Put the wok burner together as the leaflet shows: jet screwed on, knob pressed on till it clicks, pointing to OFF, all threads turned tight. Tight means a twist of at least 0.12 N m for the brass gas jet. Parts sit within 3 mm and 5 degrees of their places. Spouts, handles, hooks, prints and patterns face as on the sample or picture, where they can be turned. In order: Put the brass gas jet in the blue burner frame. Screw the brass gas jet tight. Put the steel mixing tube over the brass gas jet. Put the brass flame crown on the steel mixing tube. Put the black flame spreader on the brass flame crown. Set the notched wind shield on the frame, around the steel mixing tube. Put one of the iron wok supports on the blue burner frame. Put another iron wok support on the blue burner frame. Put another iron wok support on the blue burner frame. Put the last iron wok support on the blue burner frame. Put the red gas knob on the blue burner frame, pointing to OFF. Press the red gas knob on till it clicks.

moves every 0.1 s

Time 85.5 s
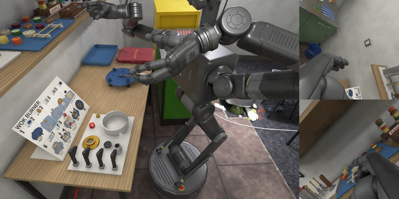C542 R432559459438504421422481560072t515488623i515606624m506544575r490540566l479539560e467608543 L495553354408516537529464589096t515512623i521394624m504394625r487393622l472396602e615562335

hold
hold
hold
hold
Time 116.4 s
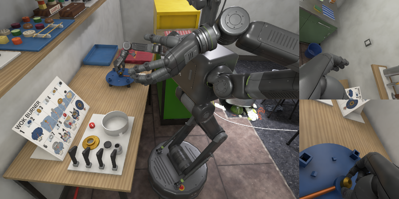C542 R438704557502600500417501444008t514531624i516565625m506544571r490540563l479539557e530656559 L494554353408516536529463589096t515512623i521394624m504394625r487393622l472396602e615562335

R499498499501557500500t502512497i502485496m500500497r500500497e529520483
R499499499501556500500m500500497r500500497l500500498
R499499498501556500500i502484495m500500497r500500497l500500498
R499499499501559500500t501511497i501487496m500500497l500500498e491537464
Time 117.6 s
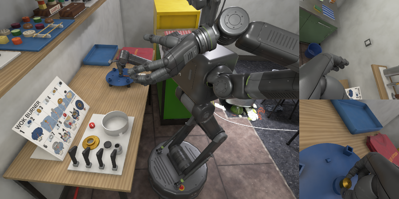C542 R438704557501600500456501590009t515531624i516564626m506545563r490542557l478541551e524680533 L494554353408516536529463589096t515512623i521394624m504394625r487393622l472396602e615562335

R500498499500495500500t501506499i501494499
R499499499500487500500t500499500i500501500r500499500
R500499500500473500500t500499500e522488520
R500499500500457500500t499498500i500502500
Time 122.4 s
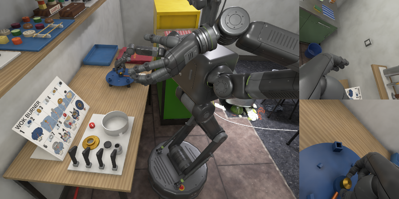C542 R438704557502600501400502493013t515527624i516567625m507545563r491541556l478541551e537658557 L494554353408516536529463589096t515512623i521394624m504394625r487393622l472396602e615562335

R499499500498444501500i500501500m500499507r500499503l501499503
R499499499499444500500r500500502l500500502
R500499499499443500500m500500504r500500502l500500502
R499499499499442500500l500500502
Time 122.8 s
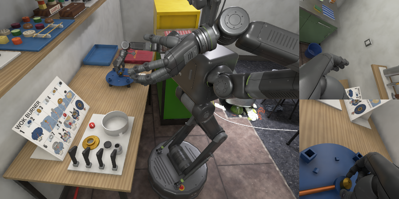C542 R437705557502600500440501420014t515526624i516568625m507543571r490540561l478540555e523650562 L494554353408516536529463589096t515512623i521394624m504394625r487393622l472396602e615562335

R499498499499449501500r500500502
R499498500500470501500m499500502r500500502l500500502
R501499499500489500500
Rm500500502r500500502l500500502
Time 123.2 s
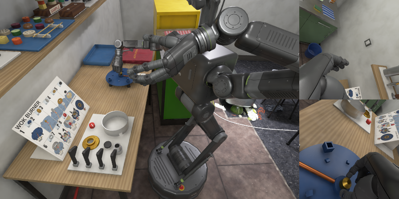C542 R437704557501600500483500401014t515526624i516568625m506543573r491540563l478540557e510646562 L493554353408516536529463589096t515512623i521394624m504394625r487393622l472396602e615562335

Rr500500503l501499502
R499499499t499501500i499499500l501499502
Rt500504500i500496500
Ri500495500
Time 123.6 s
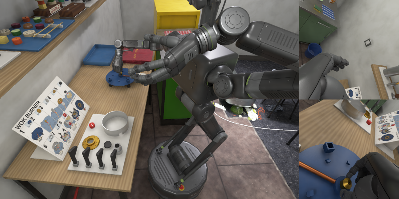C542 R437704557501600500483500401012t515528624i515567625m507543574r491540566l479539560e510646562 L494554353408516536529463589096t515512623i521394624m504394625r487393622l472396602e615562335

Ri500497500
R500499499t500506498i500494498m500500498r499500498l500500499
Rt501512497i502489497m500500497r500500497l500500497
R500499499500501500500t501514496i502487496m500500497r500500497l501500497
R500499498501519500500i502487496m500500497r500500497
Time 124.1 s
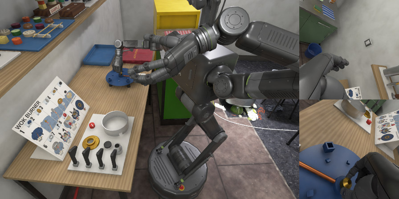C542 R437704557501600500482500402008t515531624i516564625m507543572r490540563l479539557e510646562 L494554353408516536529463589096t515512623i521394624m504394625r487393622l472396602e615562335

R500499498501541500500t501513496i502487496m500500497r500500497l501501497
R500499499501557500500t501514496m500500497r500500497
R500499500500561500500t502514496m500500497r500500497l500500498
R500499499501560500500m500500497r500500497l500500498e545525485
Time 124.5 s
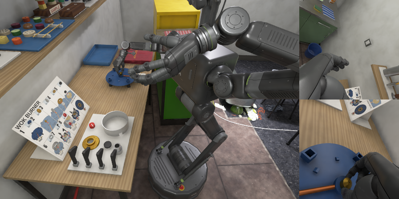C542 R438705557502600500426501433007t514531624i516564625m507543568r491540560l479540554e527652561 L494554353408516536529463589096t515512623i521394624m504394625r487393622l472396602e615562335

R499499499501558500500e536528480
R499499499501557501500t504512497m500500497r500501498l500501498
R499499499501557501500e514530474
R499499498501557500500
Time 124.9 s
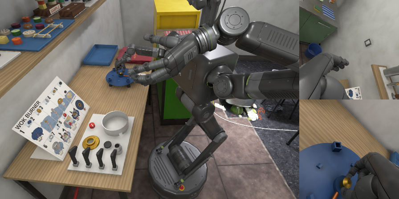C542 R438704557501600500400501504007t515531624i516564625m507543564r491541557l479541552e538663553 L494554353408516536529463589096t515512623i521394624m504394625r487393622l472396602e615562335

R499499499501559500500m500501499r499501499l500501499
R499499499501561499500
R498499499501563499500
R498498499501552499500t501513496i501487496m500501499r500502499
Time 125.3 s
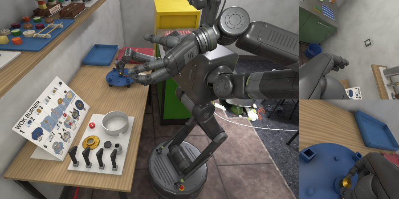C542 R438705557501600499434501575008t516531624i516563625m507544563r490541557l478542551e530677538 L494554353408516536529463589096t515512623i521394624m504394625r487393622l472396602e615562335

R499498499501530500500
hold
hold
hold
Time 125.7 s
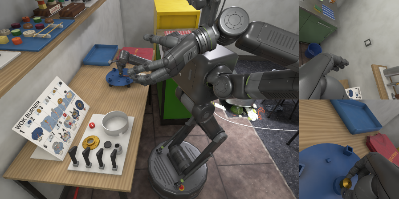C542 R438704557500600500456500590009t515531624i516563625m507545563r490543556l478542551e524680533 L493554353408516536529463589096t515512623i521394624m504394625r487393622l472396602e615562335

hold
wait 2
R499498500
Rt503514496
hold
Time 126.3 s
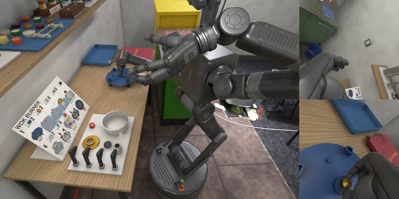C542 R438704557501600500456500590009t515530624i516563625m507545563r490543556l478542551e524680534 L494554353408516536529463589096t515512623i521394624m504394625r487393622l472396602e615562335

hold
R499498500500492500500t502508498i501493498
R499498500500482499500t500501500i500499500
R499499500500466499500t499499500i500501500
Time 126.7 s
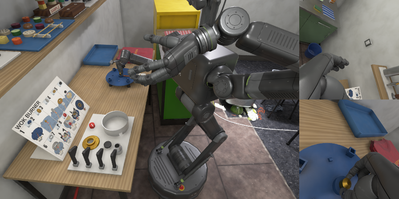C542 R437704557501600500443501582011t516529625i515564625m507545563r490543556l478542551e526679535 L494554353408516536529463589096t515512623i521394624m504394625r487393622l472396602e615562335

R499499499500452500500t499499500i500502500
R500499499499444500500t499499500i500502500
R500499499499442500500i500502500
R500500500499443500500t499499500
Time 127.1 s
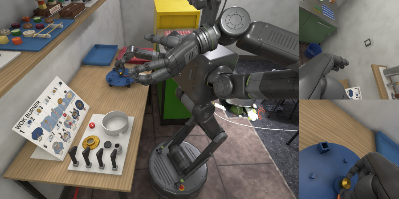C542 R438704557502600501402502521013t515527625i515566625m507545563r490543556l478542551e537668548 L494554353408516537529463589096t515512623i521394624m504394625r487393622l472396602e615562335

R499500500498443500500t499498500m500499502r500499501l500499501
R499500499498444500500m500499505r500498503
R499499499498444501500m500499506r500497504l500498505e477476519
R500500499499443501500i500501500m500500506r500499506
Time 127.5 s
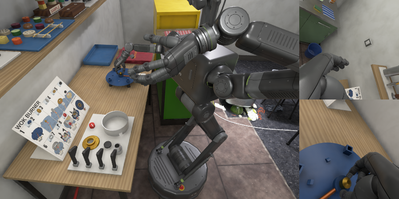C542 R437704557501600500414501448015t515526625i515567625m507544568r490540559l478540554e533655560 L494554353408516536529463589096t515512623i521394624m504394625r487393622l472396602e615562335

R500499499499442500500m500500502r500499504
R500499499499442500500m499500502l501500502
R499498498499443500500m499500502r500500502l501500502
R499498499499460500500r500500502
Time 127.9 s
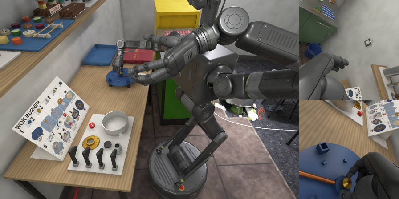C542 R437704557501600500474501403015t515526625i515568625m506544571r490540563l479539557e515648562 L493554353408516536529463589096t515512623i521394624m504394625r487393622l472396602e615562335

R499498500500480500500m500500502r500500502l500500502
Rm500500502r500500502l500500502
Rm500500502
Rm500500502
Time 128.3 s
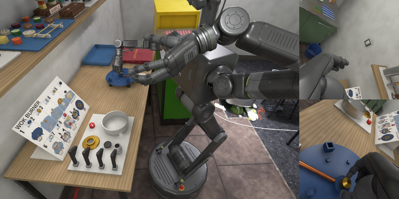C542 R437704557501600500483500401015t515526625i516568625m506543573r490540566l479539559e510645562 L494554353408516536529463589096t515512623i521394624m504394625r487393622l472396602e615562335

hold
hold
R499500498
hold
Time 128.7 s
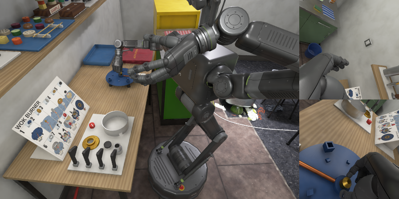C542 R437704557501600500483500401015t515526625i516568625m506543574r490540566l479539560e509646562 L493554353408516536529463589096t515512623i521394624m504394625r487393622l472396602e615562335

R500500498
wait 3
Rt500505499i499496500
hold
Ri500496500
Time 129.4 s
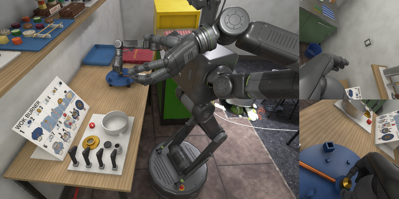C542 R437705557501600500483500401011t515529624i515566625m506543574r490540566l479539560e510646562 L494554353408516536529463589096t515512623i521394624m504394625r487393622l472396602e615562335

Rt501504499i501497499
Rt501509498i501492498m500500498r500500498l500500498
Rt501514496i502487496m500500497r500500497l501500497
R500499498500509500500m500500497
R500499498500530500500i502487496m500500497r500500497l501501497
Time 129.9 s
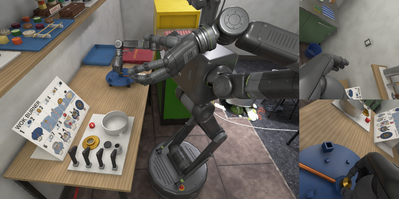C542 R437705557501600500475500403008t514531624i516564625m506544571r490540563l479539557e510646562 L493554353408516536529463589096t515512623i521394624m504394625r487393622l472396602e615562335

R500499498501550500500m500500497r500500497
R500499499501560500500t502514496m500500497l500500498
R500499499501561500500t503514496m500500497r500500497l500500498e551522489
R499499499501560501500e541527482
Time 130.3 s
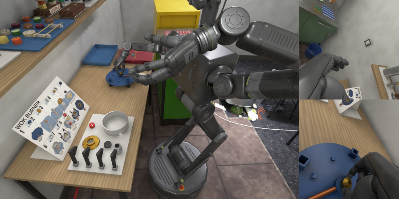C542 R438705557502600500414502449007t513531624i516564625m506544567r490540559l479540554e529654561 L494554353408516536529463589096t515512623i521394624m504394625r487393622l472396602e615562335

R499499499501557501500t504513496m500500497r500501497l500501498
R499499498501557501500e519529475
R499499498501557500500m500500497l500501498
R498499498501559500500m500501498r499501499
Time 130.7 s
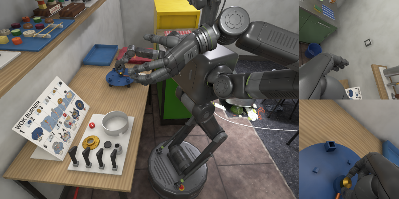C542 R438705557501600500403501523007t515531624i516564625m506544564r491541557l478541552e538665551 L494554353408516536529463589096t515512623i521394624m504394625r487393622l472396602e615562335

R498499499501560500500
R498499499501561500500
R498498499501560500500r500501499
R498498499501542499500
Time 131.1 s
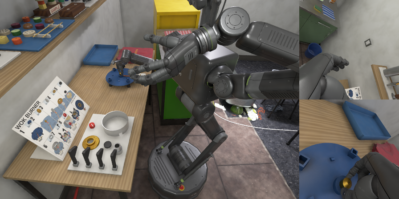C542 R438705557500600500449500586008t515531624i516563625m506545563r490542556l478541551e528678536 L494554353408516536529463589096t515512623i521394624m504394625r487393622l472396602e615562335

hold
R499498499500504499500
hold
hold
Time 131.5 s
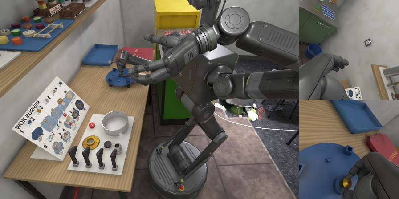C542 R438705557501600500456500590008t515531624i516563625m506545563r490542556l478541551e524680533 L494554353408516536529463589096t515512623i521394624m504394625r487393622l472396602e615562335

R498498499500492499500t502508498i501494498
R498499498500482500500t500501500i500499500
R499499499500465500500t500499500i500501500
R499499499500452500500t499499500i500501500
